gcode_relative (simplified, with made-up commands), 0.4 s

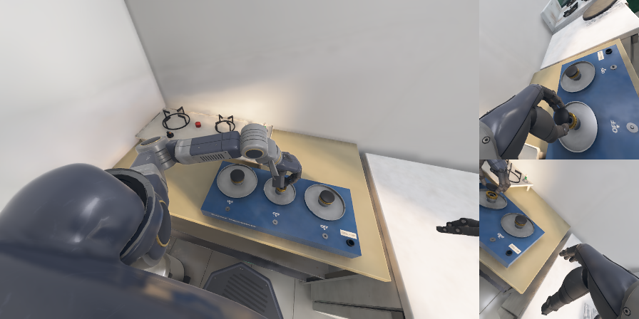R 368 -350 225, 0 0 -100, 94 34 0, 96, tips 15 -12 123, 21 106 124, 4 106 125, -13 107 122, -28 104 102. L 436 39 137, 3 -2 -100, -67 74 -4, 31, tips 14 -23 124, 24 -68 125, 6 -69 125, -10 -43 56, -22 -42 51. Base. Head 28 50. Camera 101 35 610, 57 30 -77, 47 -88 0

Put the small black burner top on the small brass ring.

T2 G91 G1 X0.0 Y0.8 Z-3.4 A0.0 B0.0 C0.0 S16.2
